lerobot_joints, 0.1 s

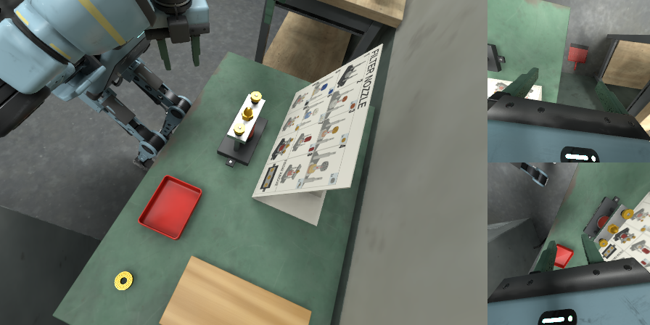R joints 167 39 -88 101 -51 109 -64, 416 -181 273, -1 0 -100, 73 68 0, 48. L joints 159 43 -95 99 -63 104 -122, 487 221 197, 0 0 -100, 0 100 0, 110. Torso joints 262. Base. Camera 674 -513 650, -10 43 -90, 90 43 10
{"right_j1.pos": 167.3, "right_j2.pos": 39.0, "right_j3.pos": -88.4, "right_j4.pos": 101.1, "right_j5.pos": -51.1, "right_j6.pos": 109.3, "right_j7.pos": -63.6, "right_grip.pos": 44, "left_j1.pos": 159.0, "left_j2.pos": 43.3, "left_j3.pos": -94.8, "left_j4.pos": 99.4, "left_j5.pos": -63.0, "left_j6.pos": 103.6, "left_j7.pos": -121.5, "left_grip.pos": 100, "t1.pos": 261.8, "forward.pos": 0.0, "left.pos": 0.0, "turn_left.pos": 0.0}

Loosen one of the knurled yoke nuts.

{"right_j1.pos": 169.4, "right_j2.pos": 35.9, "right_j3.pos": -93.7, "right_j4.pos": 97.5, "right_j5.pos": -51.1, "right_j6.pos": 106.0, "right_j7.pos": -38.7, "right_grip.pos": 42, "left_j1.pos": 158.8, "left_j2.pos": 43.3, "left_j3.pos": -94.8, "left_j4.pos": 99.5, "left_j5.pos": -63.0, "left_j6.pos": 103.5, "left_j7.pos": -121.5, "left_grip.pos": 100, "t1.pos": 262.9, "forward.pos": 0.0, "left.pos": 0.0, "turn_left.pos": 0.0}
